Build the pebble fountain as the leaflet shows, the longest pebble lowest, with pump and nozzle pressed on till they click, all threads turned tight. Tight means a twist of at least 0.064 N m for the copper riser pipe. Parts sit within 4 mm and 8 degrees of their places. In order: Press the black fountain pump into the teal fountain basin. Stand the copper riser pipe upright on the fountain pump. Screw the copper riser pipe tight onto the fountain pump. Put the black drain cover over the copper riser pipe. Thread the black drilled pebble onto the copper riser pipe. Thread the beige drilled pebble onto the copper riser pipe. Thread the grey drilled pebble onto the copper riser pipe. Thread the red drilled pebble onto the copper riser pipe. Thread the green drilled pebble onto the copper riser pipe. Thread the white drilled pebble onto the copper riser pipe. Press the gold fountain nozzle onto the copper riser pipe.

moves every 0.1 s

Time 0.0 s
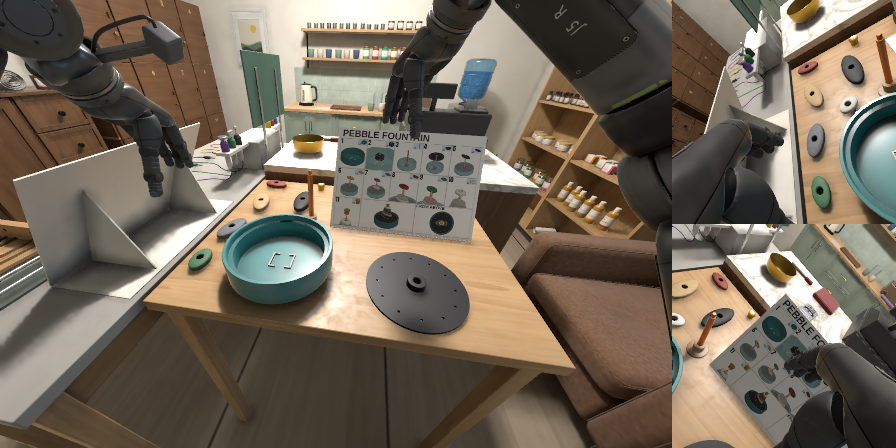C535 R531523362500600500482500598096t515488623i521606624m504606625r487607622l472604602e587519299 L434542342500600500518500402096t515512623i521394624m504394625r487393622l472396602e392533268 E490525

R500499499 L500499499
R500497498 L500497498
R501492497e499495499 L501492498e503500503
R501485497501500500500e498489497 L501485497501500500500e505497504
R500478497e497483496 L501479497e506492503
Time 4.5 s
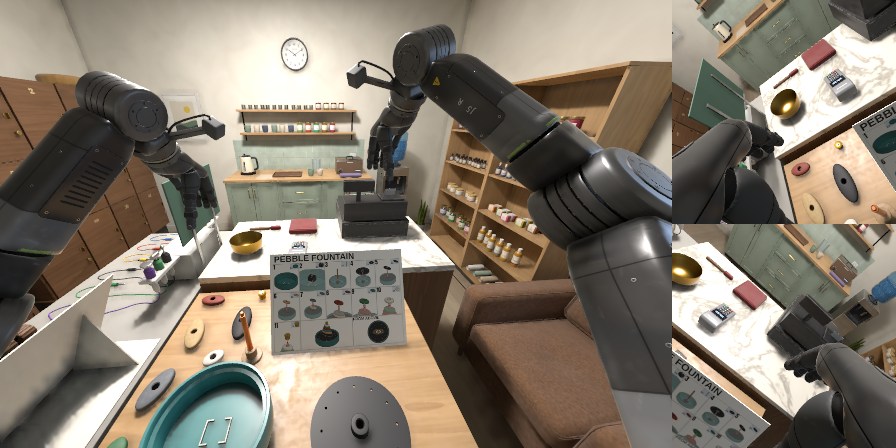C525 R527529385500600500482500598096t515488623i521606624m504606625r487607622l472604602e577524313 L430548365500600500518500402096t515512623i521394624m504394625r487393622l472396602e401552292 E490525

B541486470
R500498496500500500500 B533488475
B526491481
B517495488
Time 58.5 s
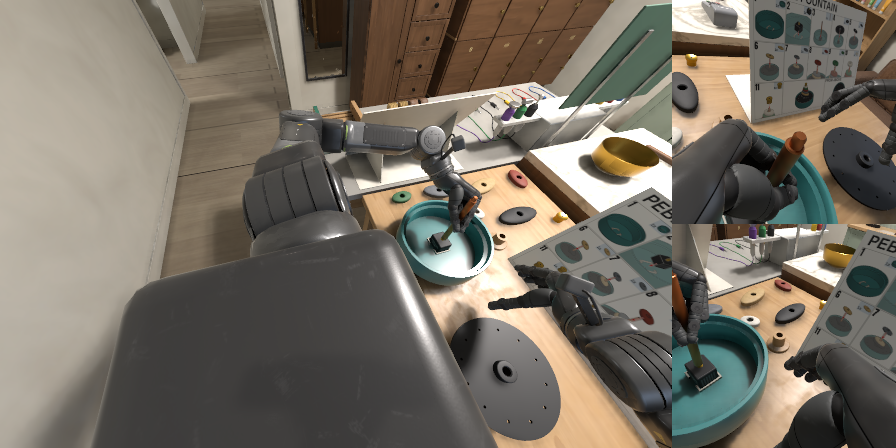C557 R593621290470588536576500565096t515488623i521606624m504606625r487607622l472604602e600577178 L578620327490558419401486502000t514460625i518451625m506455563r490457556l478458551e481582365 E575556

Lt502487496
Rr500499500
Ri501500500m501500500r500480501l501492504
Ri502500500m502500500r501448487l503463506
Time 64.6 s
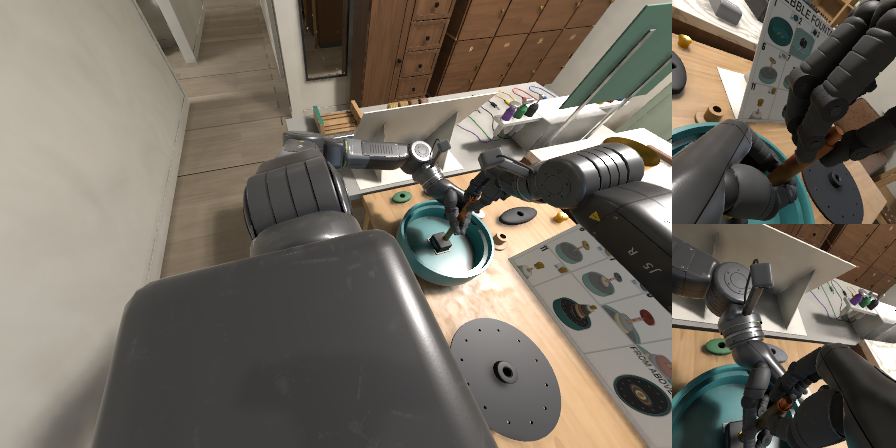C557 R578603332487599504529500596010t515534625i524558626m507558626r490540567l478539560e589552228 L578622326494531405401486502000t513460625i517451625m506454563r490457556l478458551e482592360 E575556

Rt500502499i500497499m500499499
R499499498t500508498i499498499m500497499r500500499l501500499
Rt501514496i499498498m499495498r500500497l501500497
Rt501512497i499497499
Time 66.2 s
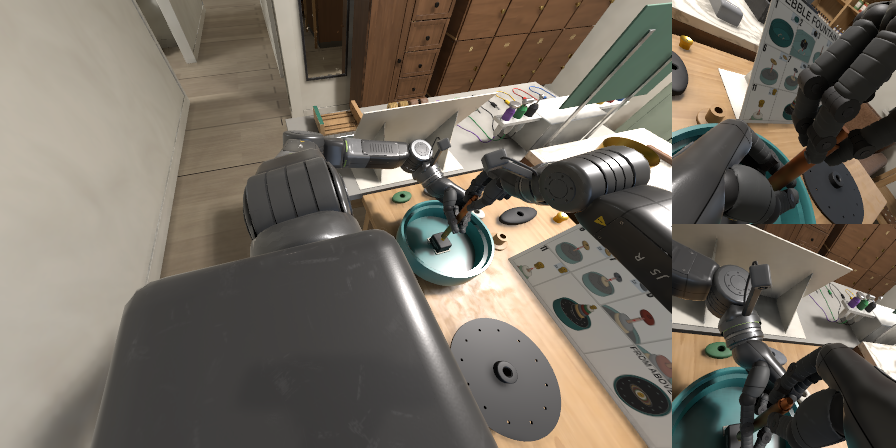C557 R578602332486599507529498596007t515535625i524556625m506558626r490541557l478541552e590552227 L578621327494531405401486502000t513464625i517450625m506455563r490457556l478458551e482592360 E575556

R499499497502500501500r500501499 L500498501t501512499i497479501m500502507l500501503
R499499497t501511496 Lt501515499i498478500m500502507r500502507l501502505
Rr500501499 Lt501513500i499482499m500500503l500500504
R500498499501500500500 L499499499t501507500i500492499m500500502r500499503l501500502
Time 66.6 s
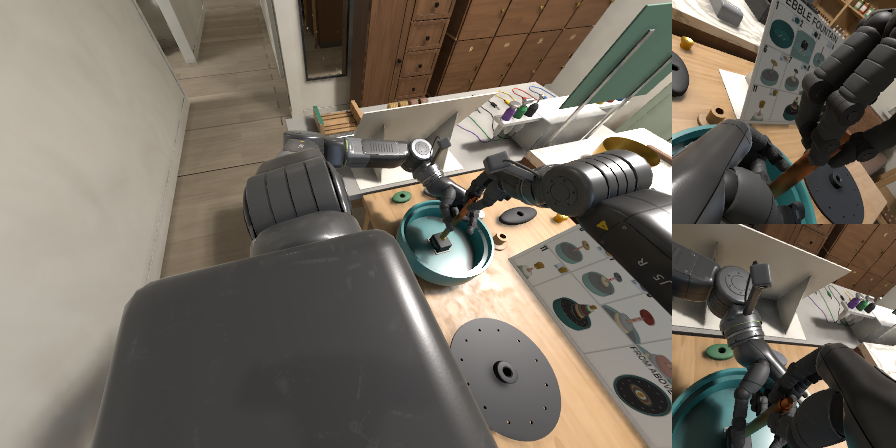C557 R578602332485599508529497596007t515535624i524556625m507558626r490542556l478542551e590553226 L579621327494531405401486502021t514478624i515428626m506457570r490459563l478460556e482592360 E575556

Lm500500502r500500502l500500502
L499498504504500500500m500501503r500500502
R499499498 L500497512512502500500m500500502r500501502l500500502
L501497518518503499500m500500502
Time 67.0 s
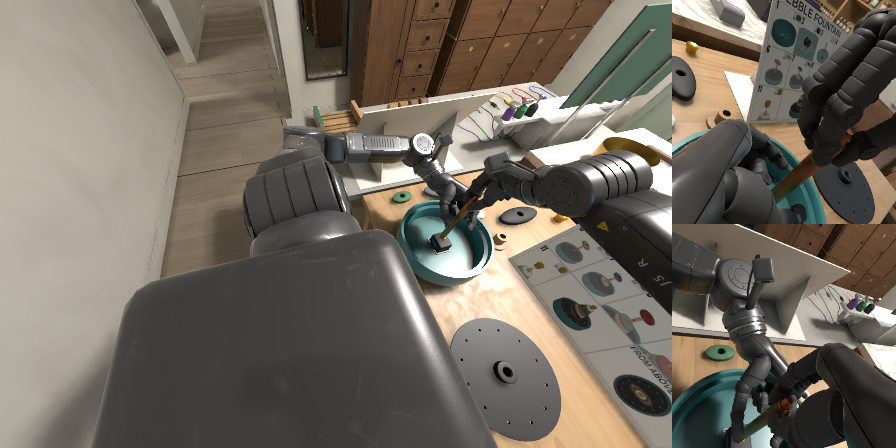C557 R578602332485598509529496596007t515535624i524556625m507558626r490542556l478542551e591553225 L578621330493537408401486502024t515481624i515426626m506457572r490459565l478460558e482589361 E575556

L502498522521503498500m500499502l501500501
L503500525522502497500r500500501
L503501529524502495500
L503503531524501494500l500501501
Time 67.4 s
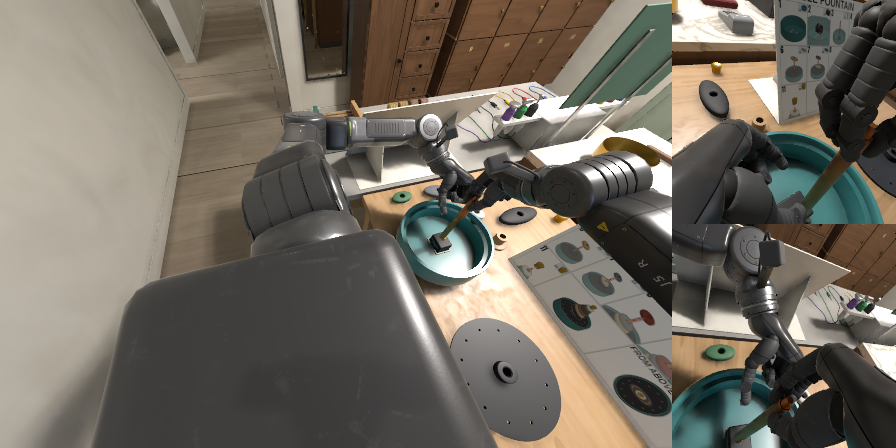C557 R578602332485598509529496596007t515535624i524556625m507558626r490542556l478542551e591553225 L580623343493567426400490501025t515481624i515426626m506456574r490459566l479460559e483583364 E575556

L504504531524501493500
L503504530523502493500
L503503526520502494500
L502502518515501496500
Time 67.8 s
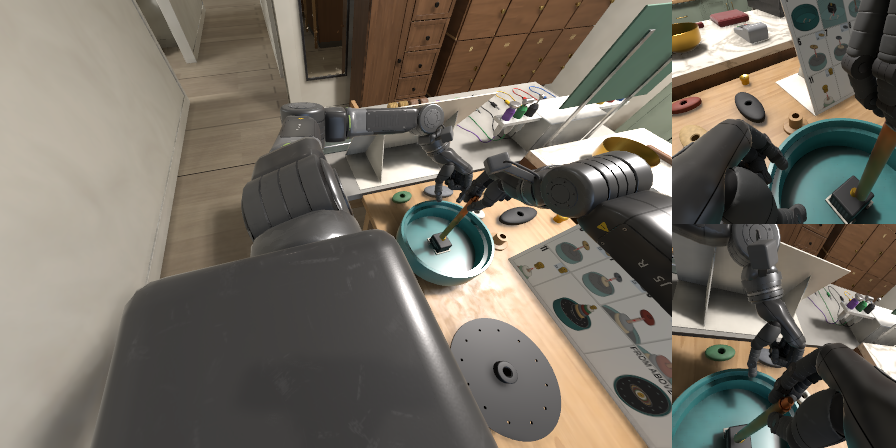C557 R578602332485598509529496596007t515535624i524556625m507558626r490542556l478542551e591553225 L582626356498586450400499502025t515481624i515426626m506456574r490460566l478461560e483579366 E575556

Rt501510497m499493496r500501500 L501500508
L500499501502500499500
hold
L499499498
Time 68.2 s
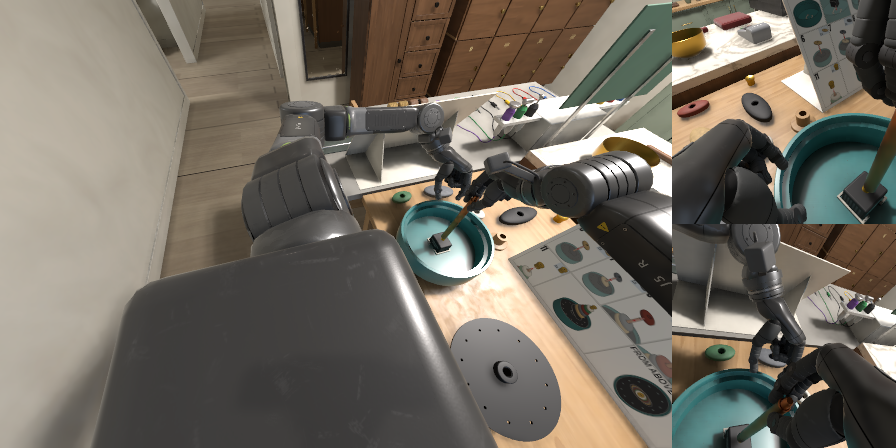C557 R578602332485598509529496596007t516535624i524556625m506557625r490543556l478542551e591553225 L582626357499588453400500502025t515481624i515426626m506456574r490460566l478461560e483578366 E575556

hold
hold
hold
R499498498
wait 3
R499499498
R499500498500500499500
R499500499500500498500t500510497m500495498
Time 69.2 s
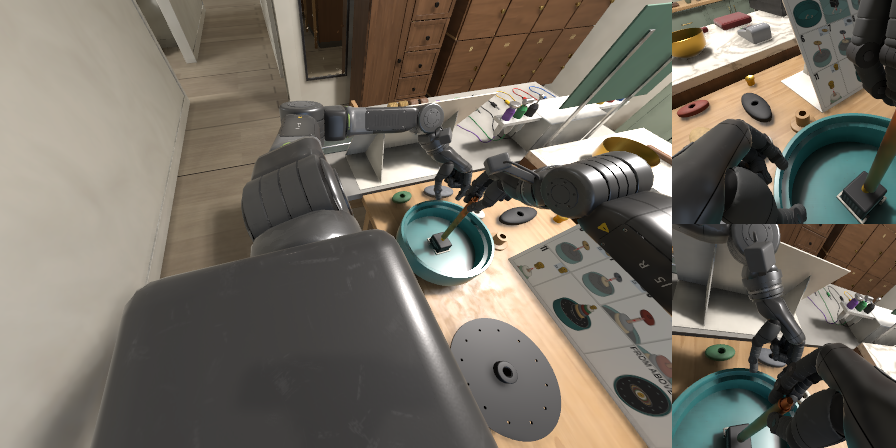C557 R578602331485599509529496596007t516535624i524556625m506557625r490543556l478542551e591553225 L582626357499588453400500502025t515481624i515426626m506456574r490460566l478461560e483578366 E575556

R498499499
hold
hold
hold
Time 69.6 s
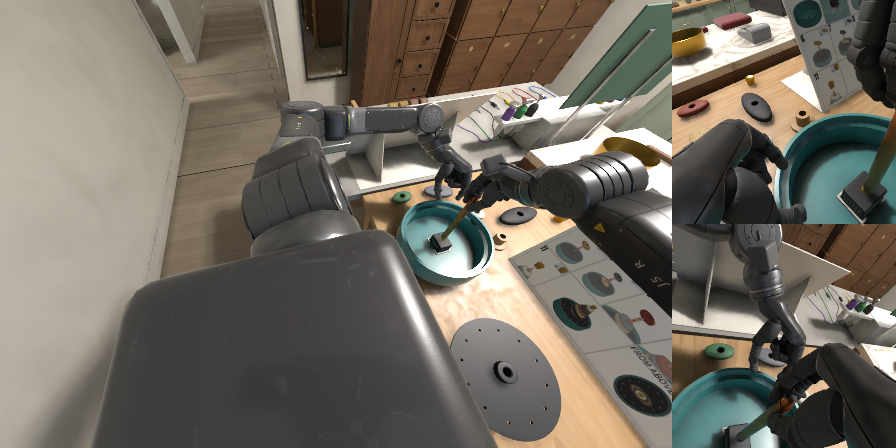C557 R578602332487599509529496596007t516535624i524556625m506557625r490543556l478542551e591552225 L582626357499588453400500502025t515481624i515426626m506456574r490460566l478461560e483578366 E575556

R501498499
R502498499
hold
R501498499
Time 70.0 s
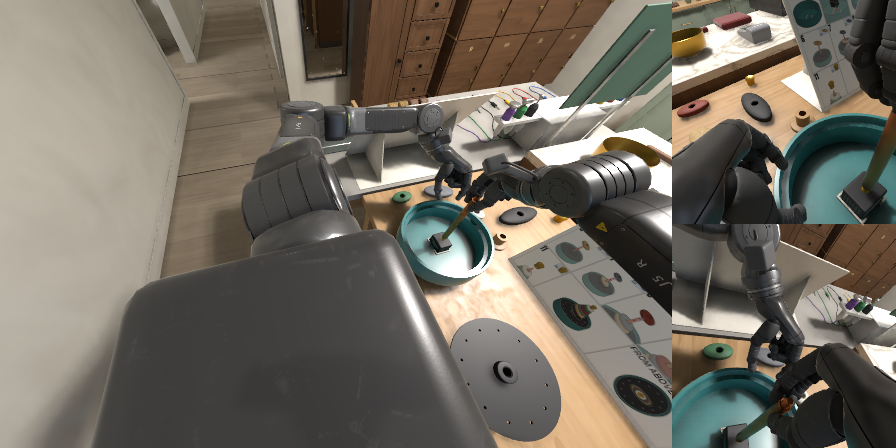C557 R578602332486599509529496596007t515535624i524556625m506557625r490543556l478542551e591552225 L582626357499588453400500502025t515481624i515426626m506456574r490460566l478461560e483578366 E575556

hold
hold
R499499498
hold
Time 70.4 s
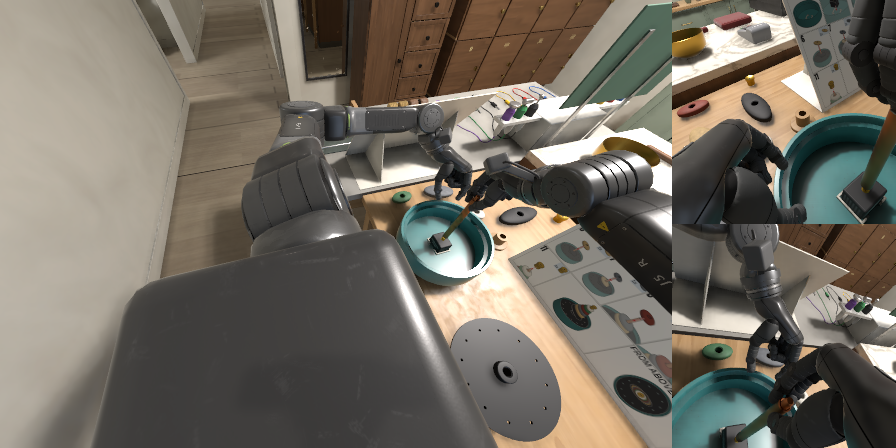C557 R579602332486599509529496596007t515535624i524556625m506557625r490543556l478542551e591552225 L582626357499588453400500502025t515481624i515426626m506456574r490460566l478461560e483578366 E575556

hold
R499499498
R498500498
R498501498
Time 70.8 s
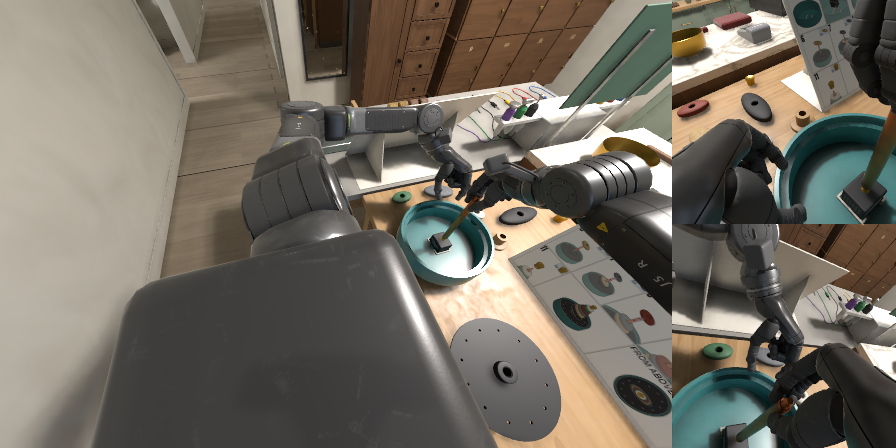C557 R579603332486599509529496596007t515535624i524556625m506557625r490543556l478542551e591553225 L582626357499588453400500502025t515481624i515426626m506456574r490460566l478461560e483578366 E575556

hold
R499500499
R499501499
R499502498
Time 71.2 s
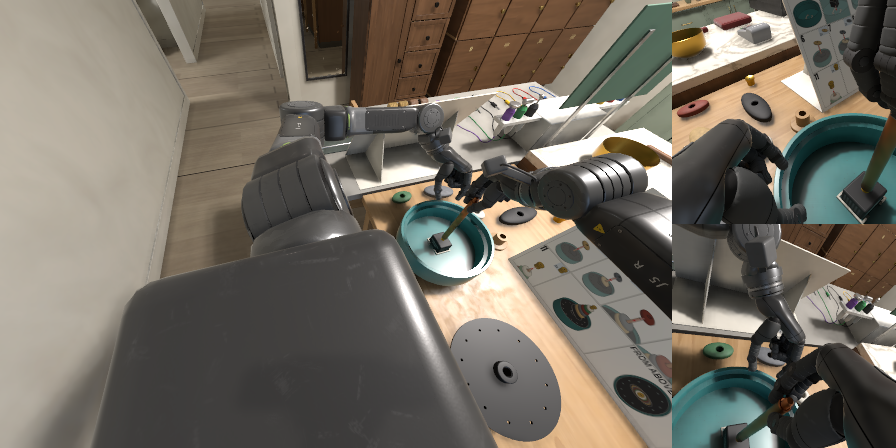C557 R579603332486599509529496596007t515535624i524556625m506557625r490543556l478542551e591553225 L582626357499588453400500502025t515481624i515426626m506456574r490460566l478461560e483578366 E575556

R499502498
R500502498t499511497i498494498m500493497
R500503499t499513496
Rt500513496
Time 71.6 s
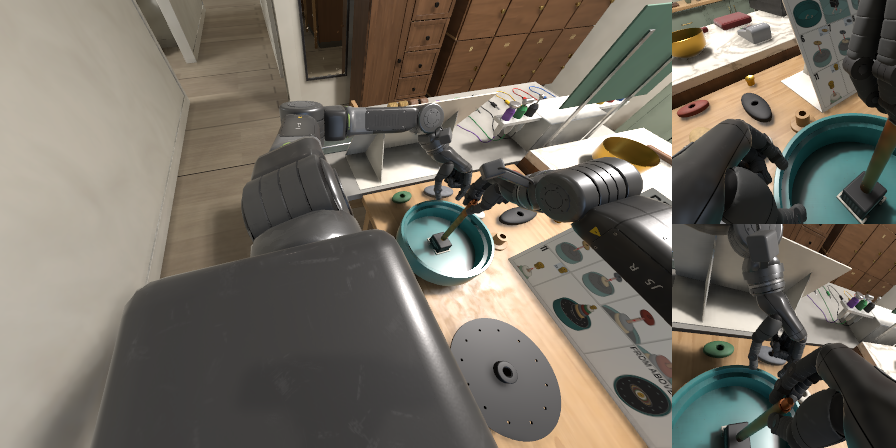C557 R578605332486599509529496596007t515535625i524556625m506556625r490543556l478542551e591554225 L582626357499588453400500502025t515481624i515426626m506456574r490460566l478461560e483578366 E575556

hold
R501500498
hold
hold
R501500498500507499500e498503503
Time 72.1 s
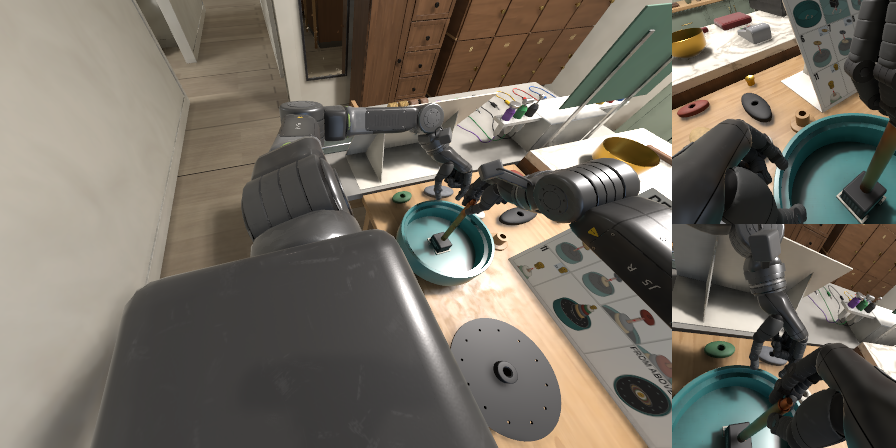C557 R578605332486599509529495596007t515535625i524556625m506557625r490543556l478542551e591554225 L582626357499588453400500502025t515481624i515426626m506456574r490460566l478461560e483578366 E575556

R501500498501515499500e498507503
R501500498501519500500
R500500498500519500500
R500499499499519500500
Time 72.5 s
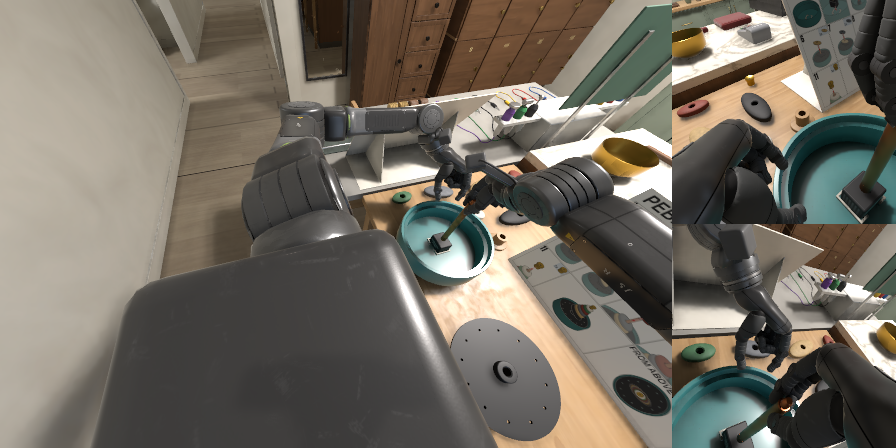C557 R578605332490599512552495585007t515535625i524556625m506557625r490543556l478542551e590555226 L582626357499588453400500502025t515481624i515426626m506456574r490460566l478461560e483578366 E575556

R500499499500519500500e493503510
R500499498500519500500e492511511
R500499498500519500500
R500500499500519500500
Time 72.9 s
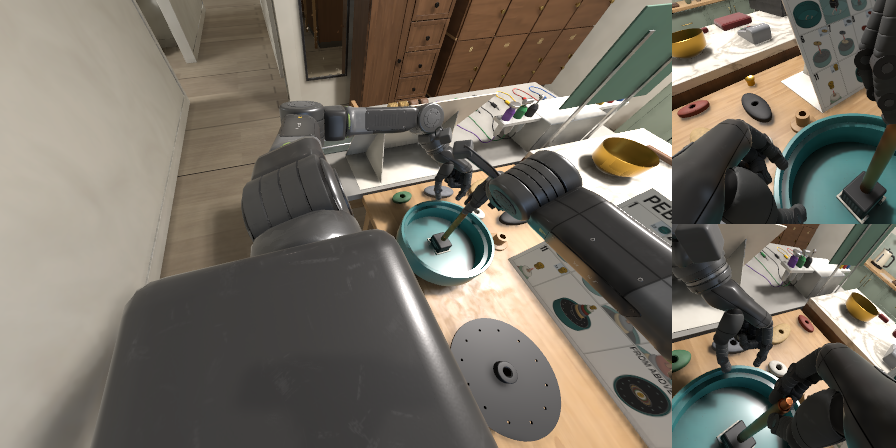C557 R578605332492599514571495570007t515535625i524556625m506557625r490543556l478542551e588557230 L582626357499588453400500502025t515481624i515426626m506456574r490460566l478461560e483578366 E575556

R500500499500517500500
R500499498500511499500
hold
R501499499500501500500
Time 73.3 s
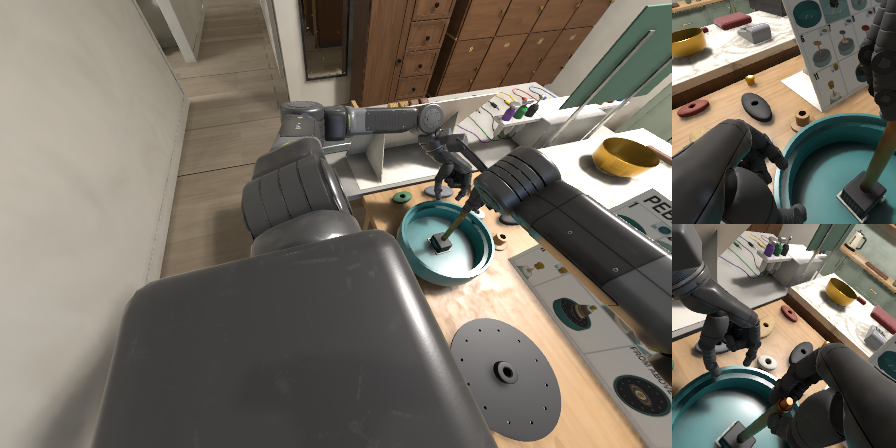C557 R578605332496599516582494558007t515535625i524556625m506557625r490543556l478542551e585556233 L582626357499588453400500502025t515481624i515426626m506456574r490460566l478461560e483578366 E575556

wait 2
Rt500507498i499497499m500497499
R500498499t500501500i500501500m500499500
Rt500499500m500501500
Rt500499500i500502500m500502500
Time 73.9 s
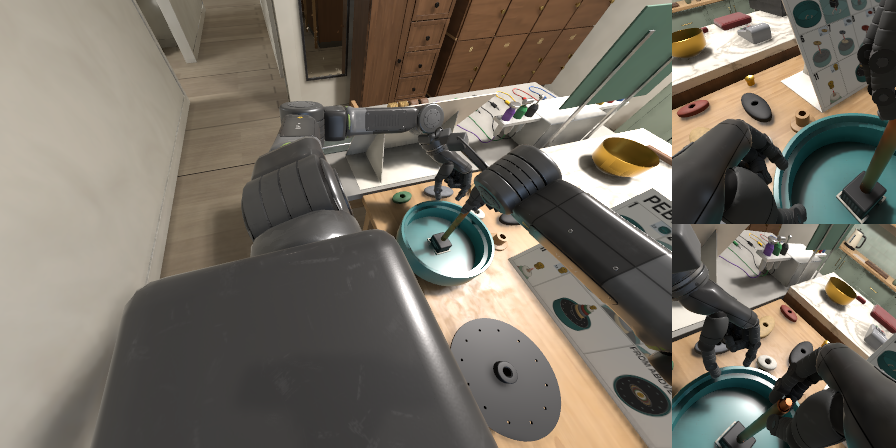C557 R578605332495599515582495557010t515533625i524557625m506557625r490543556l478542551e585556233 L582626357499588453400500502025t515481624i515426626m506456574r490460566l478461560e483578366 E575556

Rt500499500i500502500m500503500
Rt500498500i500503500m500503500
Rt500492499i500509500m500509500r500498503l500499501
Rt500490499i500510500m500510500r500497504l500498505
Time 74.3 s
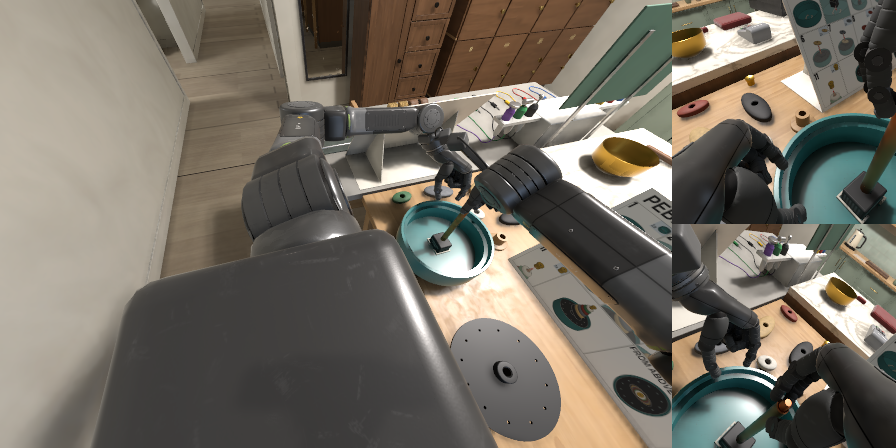C557 R578605332495599515582495557017t515529625i524561625m506562625r490542557l478541551e585556233 L582626357499588453400500502025t515481624i515426626m506456574r490460566l478461560e483578366 E575556

Rt500494499r500498506l500499504
Ri500504500r500500504l500499503
Rt500501500r500500503l500500502
Rr500500502
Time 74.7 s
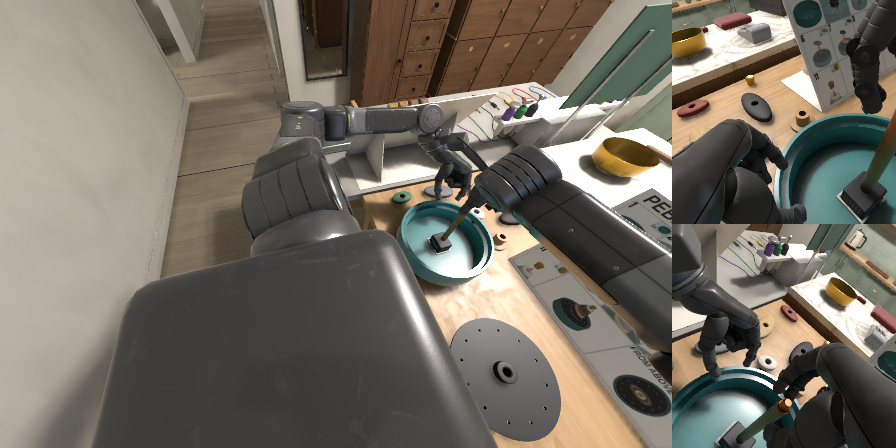C557 R578605332495599515582495558031t515524624i524569625m506569625r490540563l478540557e585556233 L582626357499588453400500502025t515481624i515426626m506456574r490460566l478461560e483578366 E575556

Rr500500502l501500502
R499493498r500500502 Li500501500
R499484498r500500502l500500502 Lt500495500i500506499m500500499r500500499l501500499
R500476497l500500502 Lt500498500i500503500m500501500r500501500l501500500
R501474494 Lt500498500i500503500m500501500
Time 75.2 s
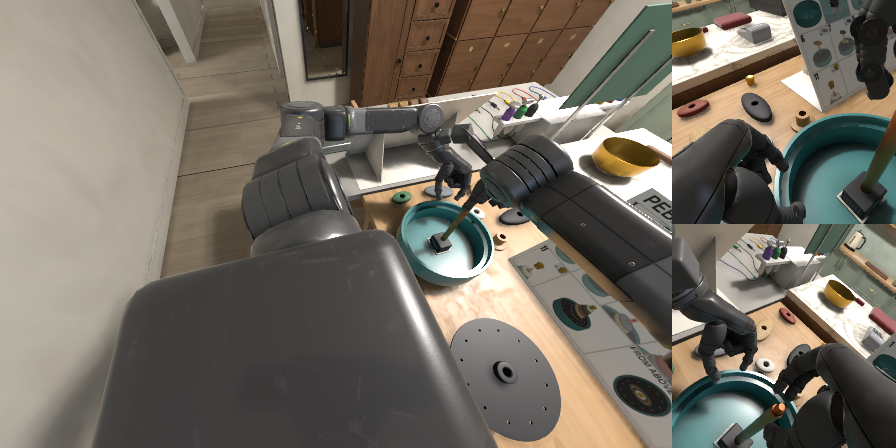C557 R578600331495599516582495558031t515524624i524569625m506569625r490540566l478540559e585553233 L582626357499588453400500502020t515478624i515429625m506457574r490460566l479461559e483578366 E575556

R503477483 L499494499501499500500t501494499i501507499m500500499r500500499l500500499
R506482467 L500487499503497500500t500499500i500502500m500499500r500499500l500499500
R509486453499500500500e523497465 L500479499505495500500i500498500l500499500
R510488445e524496458 L500472499506493501500l500500501
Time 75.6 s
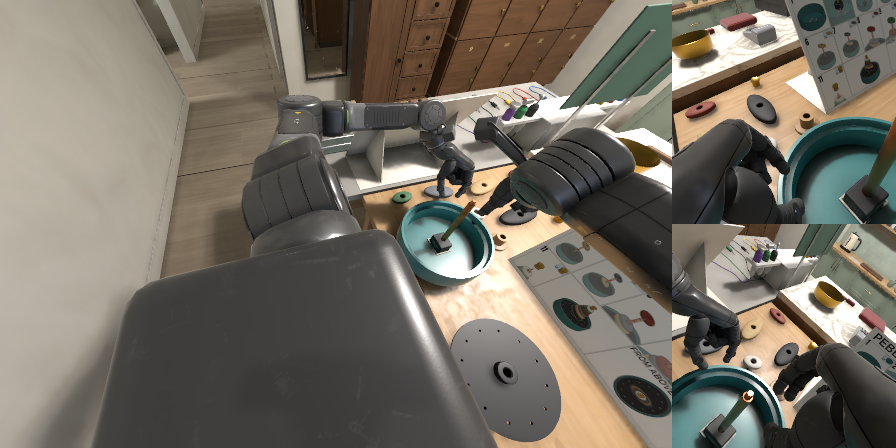C557 R581593320496599515582495558031t515524624i524569625m506570625r490540566l478540560e592549223 L582622357501590456400500498017t515476624i515431625m506456574r490459566l479460559e481574367 E575556

R511490442499500501500e523488451 L499469500507493501500m500500501
R511493441e520489449 L499469501507492501500
R511493441 L499469501507492501500
R511493441 L499468500507492501500
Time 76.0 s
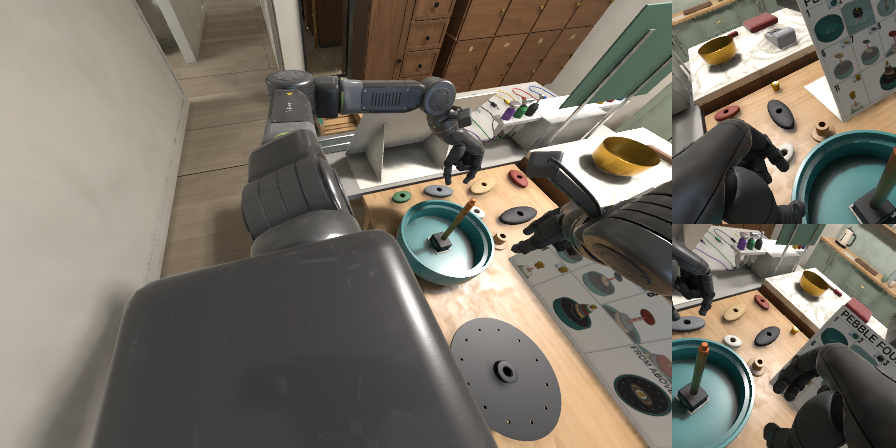C557 R585589297495599515582495558031t515524624i524569625m506570625r490540566l478540560e601546202 L582610359504594465401499487020t515477624i515429625m506456574r490459566l479461560e478564369 E575556

R511494441499500501500 L499470497507492501500
R511494440 L499470493507492501500
R511494441 L498474488508492502500
R511494442499500501500 L498478484508492502500
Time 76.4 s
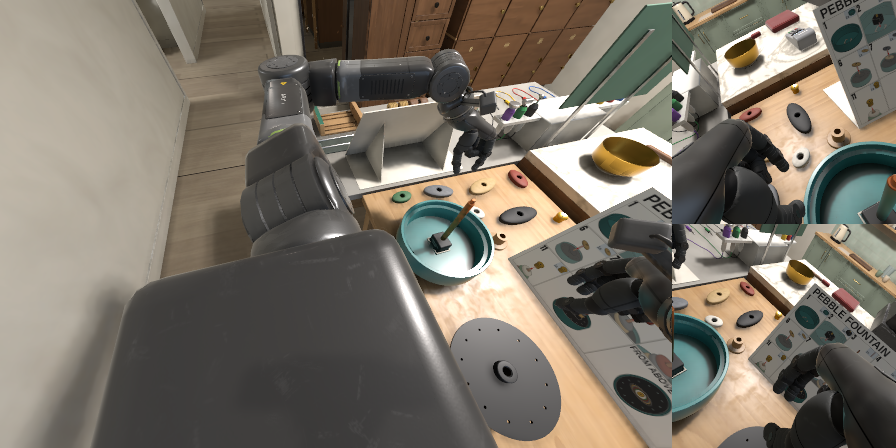C557 R590586274494599515582496557031t515524624i524569625m506570625r490540566l478540560e603545178 L582599357505597475403499475020t515477624i515429625m506456574r490459566l479461560e477559369 E575556

R511494442 L497483480508492502500
R511494442498500501500 L496487477507492502500
R512495441 L496491476506493502500
R512495441 L497494475506494502500
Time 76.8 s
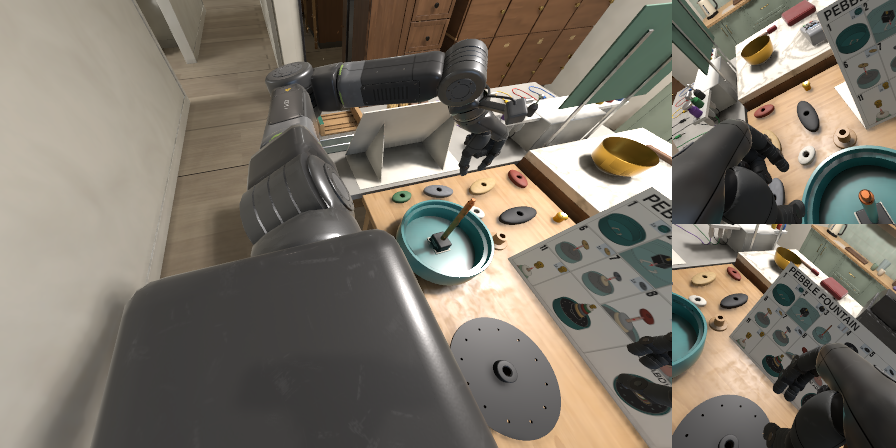C556 R595584251494599513582498557031t515524624i524569625m506570625r490540566l478540560e598546153 L580593350505599486407499464020t515477624i515429625m506456574r490459566l479461560e481563370 E575556

R511495442 L497496476506495503500
R511495441 L496496476505495503500
R512494441 L496496476505495502500
R512495442499500501500 L496496476505495502500
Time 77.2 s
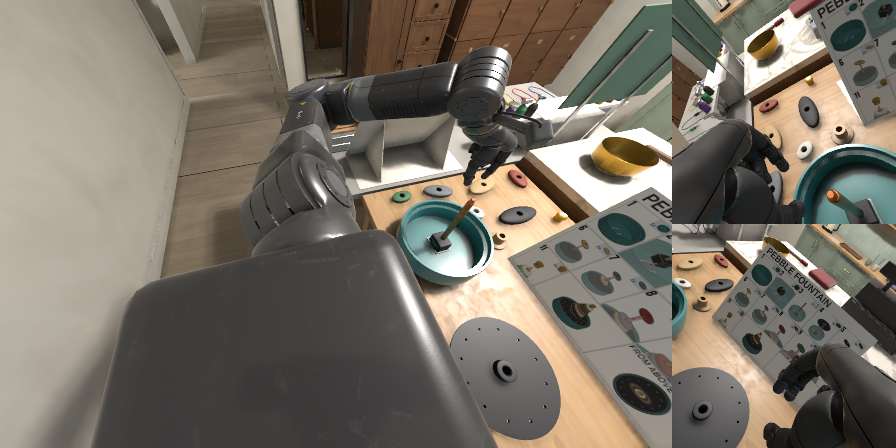C556 R599583230494599513582498557031t515524624i524569625m506570625r490540566l478540560e583549128 L579592342503600493409499458020t515477624i515429625m506456574r490459566l479461560e490571369 E575556

R511495442 L497496477505495502500
R512495442 L497497479505495502500
R512494442 L498498485504496502500
R512495443499500501500 L499498493
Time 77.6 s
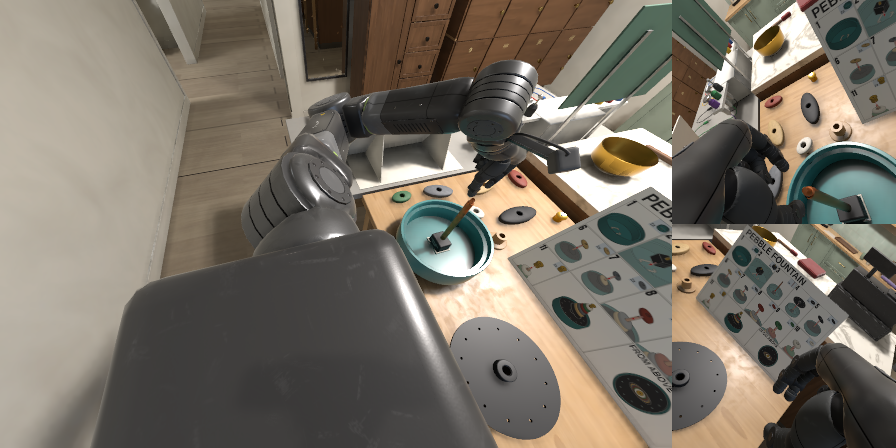C556 R605581204493599513582499557031t515524624i524569625m506570625r490540566l478540560e562551111 L578591333501600500413501451020t515477624i515429625m506456574r490459566l479461560e501576368 E575556

R510495450
R508496460
R505497474
hold
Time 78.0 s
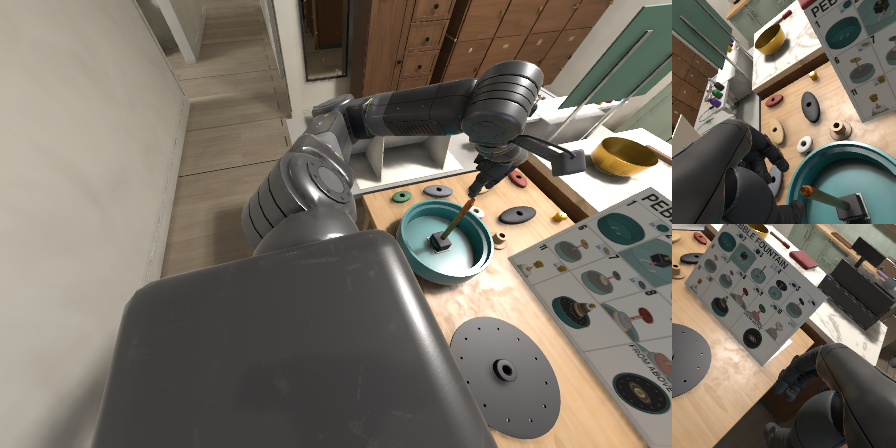C556 R608579187492599512582499557031t515524624i524569625m506570625r490540566l478540560e549552105 L578591333500600501413500451020t515477624i515429625m506456574r490459566l479461560e503576368 E575556

R501500498
hold
hold
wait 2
R500499501 L500500501
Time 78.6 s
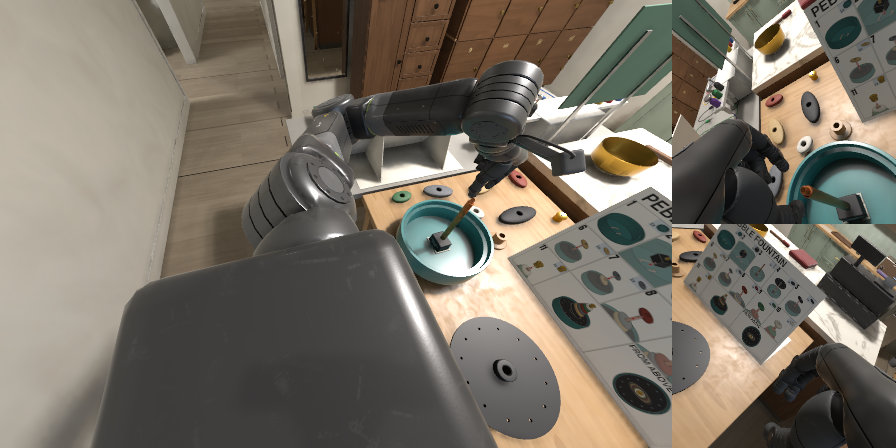C556 R609579186492599512582500557031t515524624i524569625m506570625r490540566l478540560e548552105 L578591333500600501413500451020t515477624i515429625m506456574r490459566l479461560e502576368 E575556

R501500502 L500501501
R501500502
hold
hold
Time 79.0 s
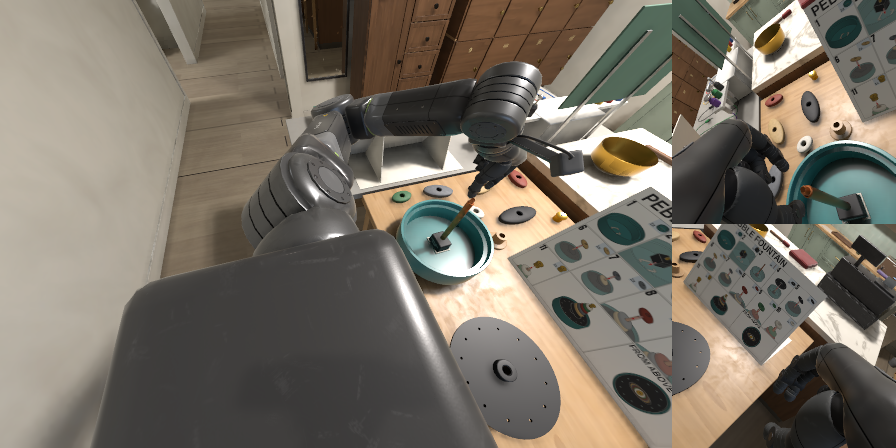C556 R609580186492599512582500557031t515524624i524569625m506570625r490540566l478540560e549552105 L578591333500600501413500451020t515477624i515429625m506456574r490459566l479461560e502576368 E575556

L500509500
L501518501499501500500
L500523501
L500521501
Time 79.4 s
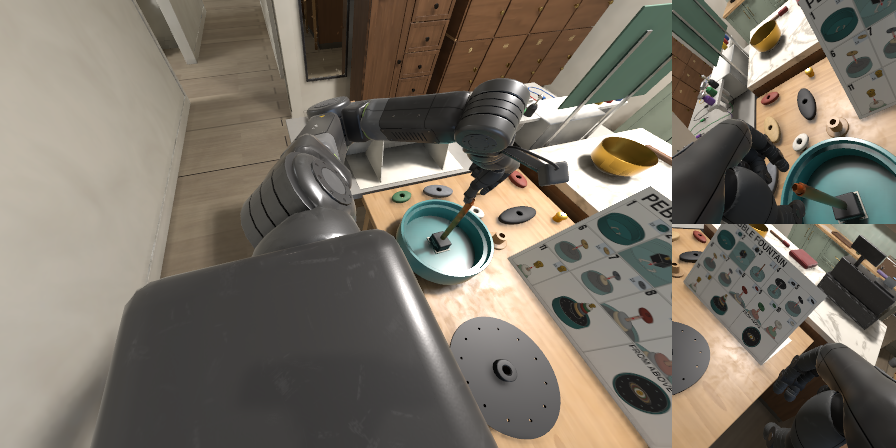C556 R609580186492599512582500557031t515524624i524569625m506570625r490540566l478540560e549552105 L578596333500600500413500452020t515477624i515429625m506456574r490459566l479461560e499577368 E575556

L500520500
L500517500
L500510500
hold
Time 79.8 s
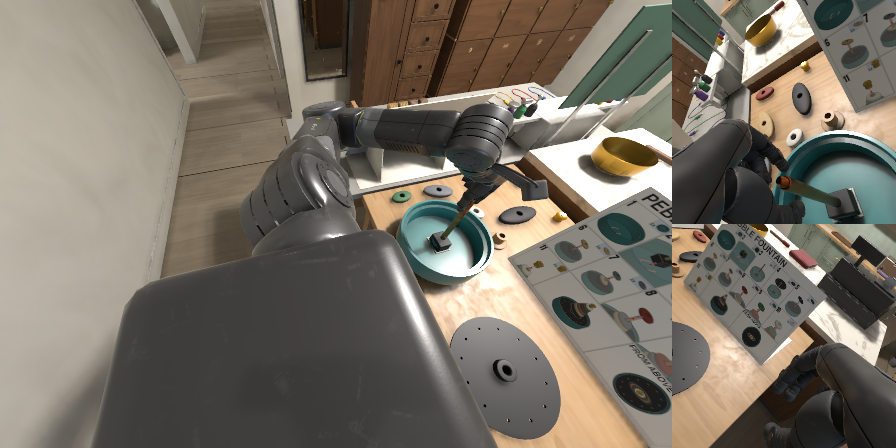C556 R609579186492599512582500557031t515524624i524569625m506570625r490540566l478540560e549552105 L578604333500600500412500452020t515477624i515429625m506456574r490459566l479461560e496579368 E575556

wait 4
L501499501
hold
hold
hold
Lt500495500i500505500
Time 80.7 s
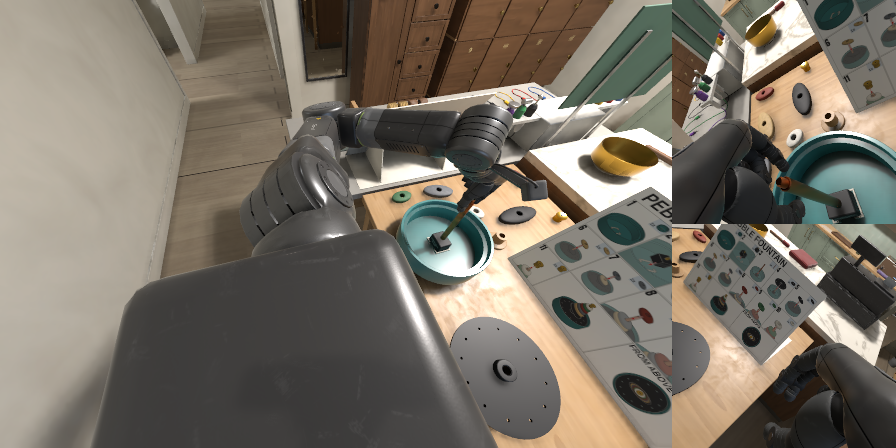C556 R609579186492599512582500557031t515524624i524569625m506570625r490540566l478540560e549552105 L578604333500600500412500452020t515477624i515429625m506456574r490459566l479461560e496579368 E575556

hold
hold
Lt500496500i500505500
Li500505500
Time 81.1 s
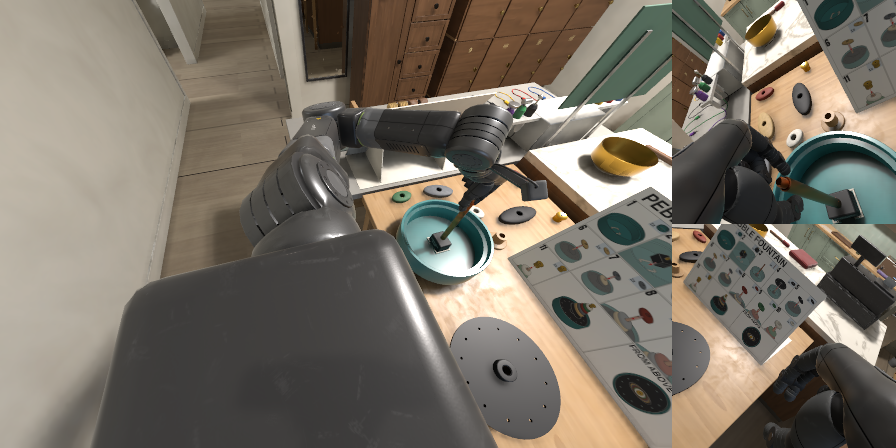C556 R609579186492599512582500557031t515524624i524569625m506570625r490540566l478540560e549552105 L578604333500600500412500452012t515472624i516434625m506456574r490459566l479461560e496579368 E575556

Lt500497500i500505500
Lt499497500i500505500
Lt499496500i500505500
Lt500496500i501505500
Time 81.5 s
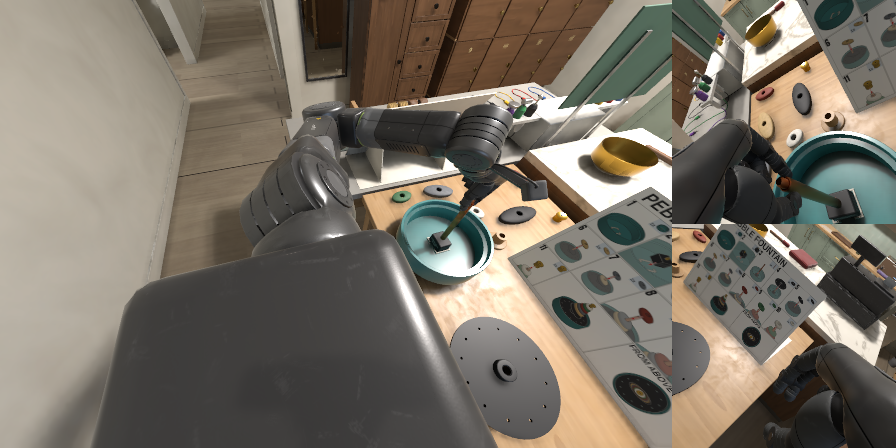C556 R609579186492599512582500557031t515524624i524569625m506570625r490540566l478540560e549552105 L578604333500600500412500452005t515468624i516440626m506456574r490459566l479461560e496579368 E575556

Lt500501500i500502500
Lt501496499i501506498m500500499r500500499l500500499
Lt501491497i501510496m500500497r500500497l501500497
Lt501487496i502513495
Lm500500497r500500497l501499497
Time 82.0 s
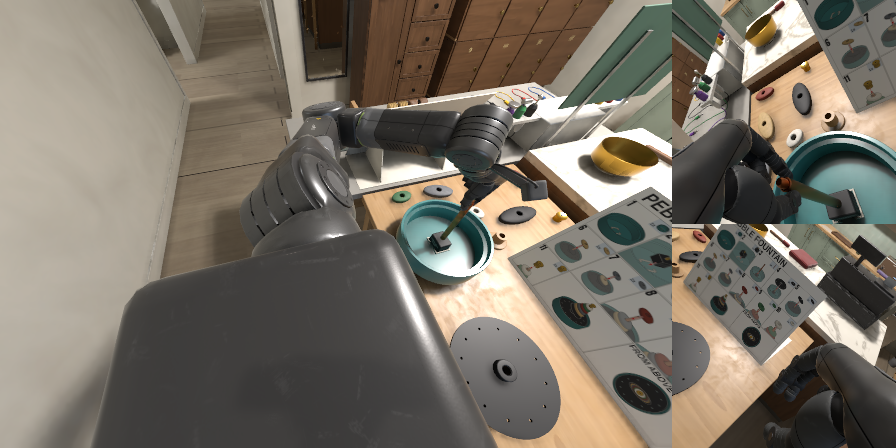C556 R609580186492599512582500557031t515524624i524569625m506570625r490540566l478540560e549552105 L578604333500600500412500452003t515467624i516442625m506456572r490459564l479461558e496579367 E575556

L500499499500504500500t501487496m500500497r500500497l501500497
L500499499500511500500m500500497
L499500500500524500500i502513496m500500497r500500497l500500498
L499500500500540500500m500500497r500500497l500500498
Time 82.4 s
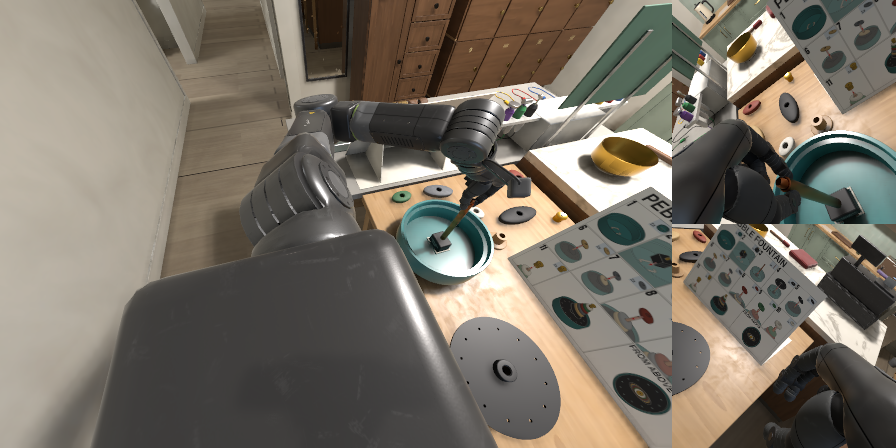C556 R609580186492599512582500557031t515524624i524569625m506570625r490540566l478540560e549552105 L578604333500600500404500473003t515467624i516442626m507456568r490460560l479460554e492576368 E575556

L499500500500550500500
L500500500499551500500t501489497m500500497r500499497l500499498
L500500501499550500500
L500500501499549500500m500500497
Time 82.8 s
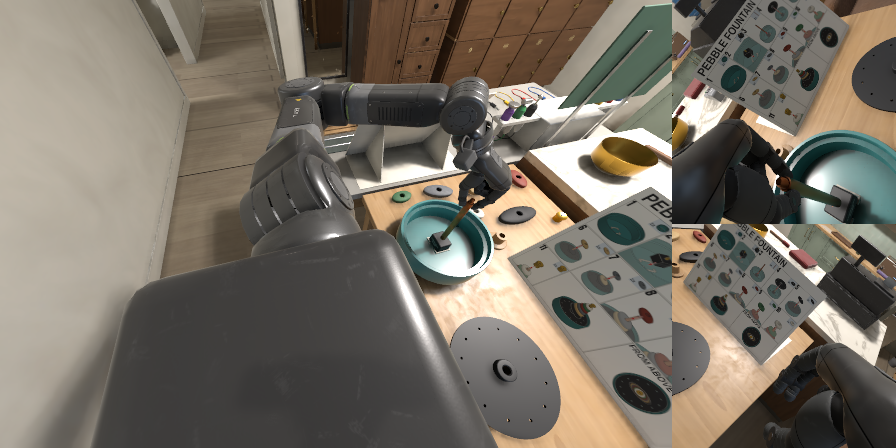C556 R609579186492599512582500557031t515524624i524569625m506570625r490540566l478540560e549552105 L578604333500600500410499543003t515466624i516442626m507456565r490459557l479459552e485569370 E575556

L500500500499550500500
L500500500499552500500m500499498r499499499l500499499
L500500500500554500500
L500500501500555500500
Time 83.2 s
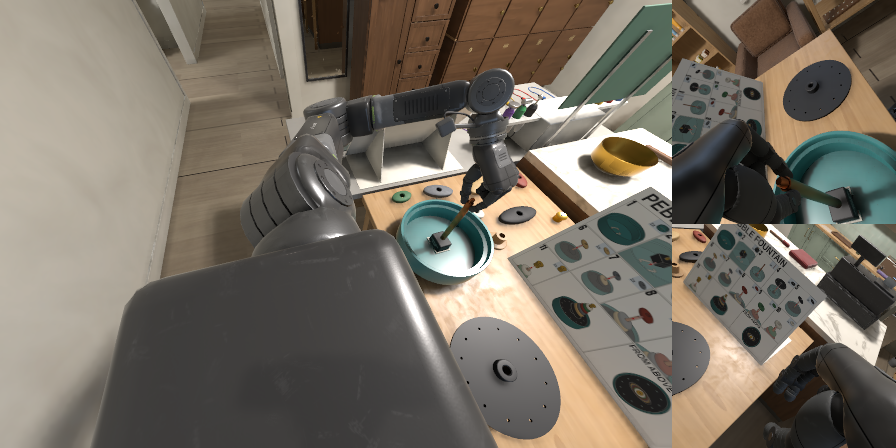C556 R609579186492599512582500557031t515524624i524569625m506570625r490540566l478540560e549552105 L578604333500600500461500592003t515466624i516442626m507455563r490458556l478458551e497578368 E575556

L500500501500555500500
L500500500500555500500e548495491
L500500500501554500500e542479495
L500499501501549500500e535471497
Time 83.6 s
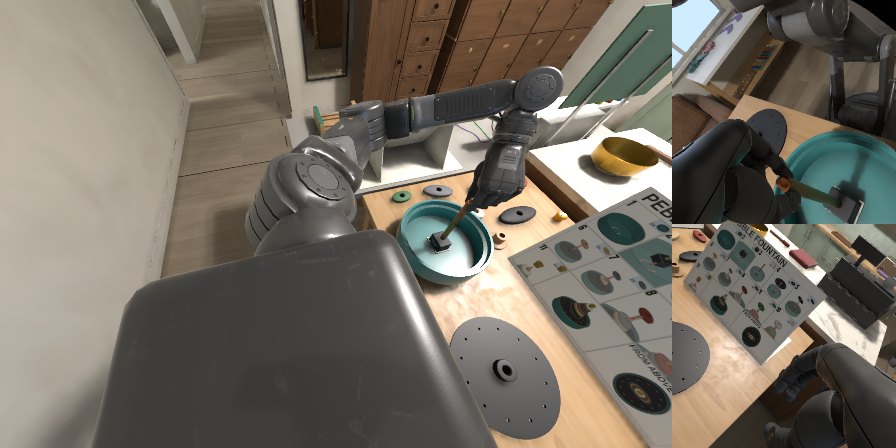C556 R609579186492599512582500557031t515524624i524569625m506570625r490540566l478540560e549552105 L578604333500600500536500593003t515467624i516442626m507455563r490458556l478458551e516577364 E575556

L500500501500543500500e529473496
L500500501500541500500e524467497
L500500501501540500500e522459497
L500500501501540500500e520453496
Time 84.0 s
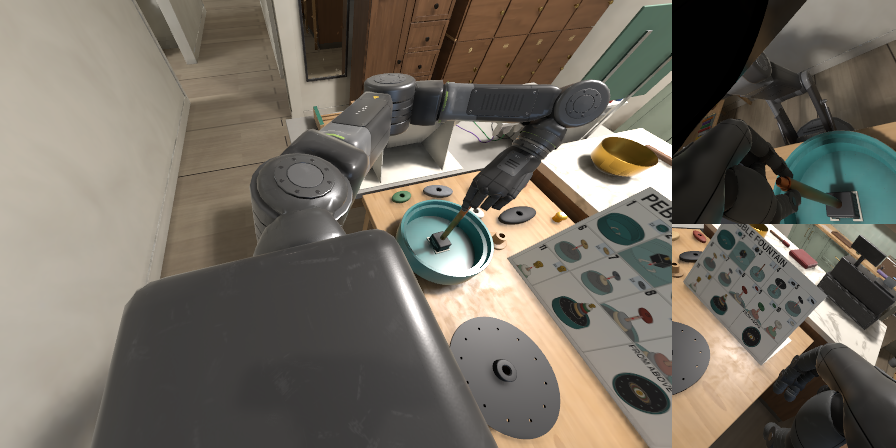C556 R609580186492599512582500557031t515524624i524569625m506570625r490540566l478540560e549552105 L578604333500600500581500558003t515466624i516442626m507455563r490458556l478458551e527564363 E575556

L500500501500544500500e520454493
L500500501500549499500e519457489
L501499500500553499500e517458487
L501500500500554499500e514459486
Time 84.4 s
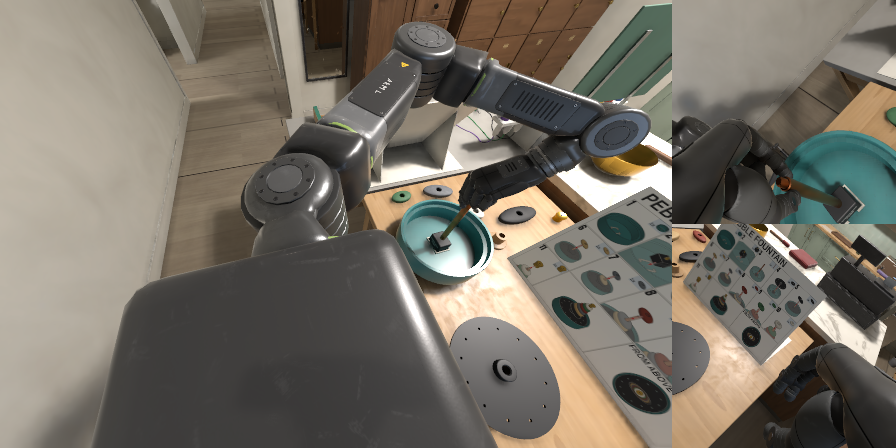C556 R609580186492599512582500557031t515524624i524569625m506570625r490540566l478540560e549552105 L578604333500600499600500494003t515466624i516441626m507455563r490458556l478458551e534546359 E575556

L500500501500540500500e509470489
L500499501501520500500
hold
hold
